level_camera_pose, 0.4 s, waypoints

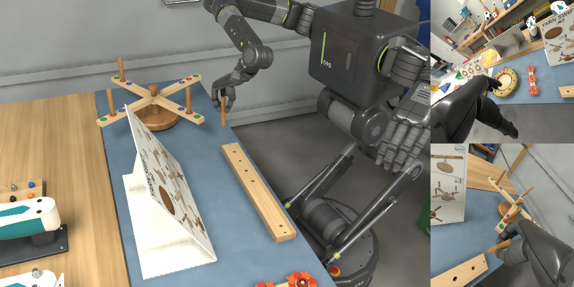R 29 668 1149, 0 100 -1, -85 1 52, 8, tips 15 35 124, 24 57 125, 6 58 125, -10 43 56, -22 42 51. L 362 469 651, -1 100 0, 70 0 71, 96, tips 15 12 123, 21 -106 124, 4 -106 125, -13 -107 122, -28 -104 102. Base. Camera 852, 0 58 82, 100 0 0
R507667537500600499415501552008t500500500i500500500m500500500r500500500l500500500 L591617413499600500570500571096t500500500i500500500m500500500r500500500l500500500 B500500500

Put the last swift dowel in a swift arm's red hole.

R491659572500600499421501561000t501511497i499495498m500494497l501500500 L590617413499600500570500571096
